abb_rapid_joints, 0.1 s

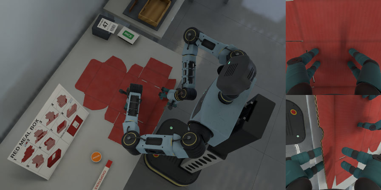R joints 70 23 -125 131 22 -87 120, 286 -55 48, 47 4 -88, 88 7 47, 34, tips 19 -26 110, 19 25 110, -19 25 110, -19 -26 110. L joints 57 26 -87 90 60 -79 161, 430 70 16, 1 0 -100, 8 -100 0, 73, tips 19 45 131, 19 -44 131, -19 -43 130, -19 46 131. Torso joints 741. Base. Camera 229 621 1594, 10 -37 -92, -85 -51 11
T_ROB_R: MoveAbsJ [70.2,22.8,-124.6,131.1,21.6,-87.2,120.3], vmax, fine, tool0;
T_ROB_R: g_MoveTo 34.4;
T_ROB_R: Set_thumb [18.6,-25.9,110.2];
T_ROB_R: Set_index [18.6,24.7,109.6];
T_ROB_R: Set_middle [-18.6,24.7,109.6];
T_ROB_R: Set_ring [-18.6,-25.7,110.0];
T_ROB_L: MoveAbsJ [57.1,26.0,-87.2,90.1,59.8,-78.6,160.8], vmax, fine, tool0;
T_ROB_L: g_MoveTo 72.9;
T_ROB_L: Set_thumb [19.1,45.2,130.8];
T_ROB_L: Set_index [18.6,-43.8,130.8];
T_ROB_L: Set_middle [-18.6,-42.8,130.5];
T_ROB_L: Set_ring [-18.6,45.9,130.5];
Set_torso [740.9];
Set_base [0.0,0.0,0.0];

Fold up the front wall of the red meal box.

T_ROB_R: MoveAbsJ [75.1,27.8,-119.6,130.2,32.0,-81.0,112.6], vmax, fine, tool0;
T_ROB_R: g_MoveTo 27.6;
T_ROB_R: Set_thumb [18.6,-22.4,108.7];
T_ROB_R: Set_index [18.6,19.7,107.0];
T_ROB_R: Set_middle [-18.6,19.7,107.0];
T_ROB_R: Set_ring [-18.6,-21.3,108.5];
T_ROB_L: MoveAbsJ [56.3,25.8,-87.8,88.7,59.6,-77.5,159.8], vmax, fine, tool0;
T_ROB_L: g_MoveTo 75.6;
T_ROB_L: Set_thumb [18.6,45.5,131.2];
T_ROB_L: Set_index [18.6,-45.0,131.2];
T_ROB_L: Set_middle [-18.6,-45.1,131.1];
T_ROB_L: Set_ring [-18.6,45.5,131.2];
Set_torso [740.0];
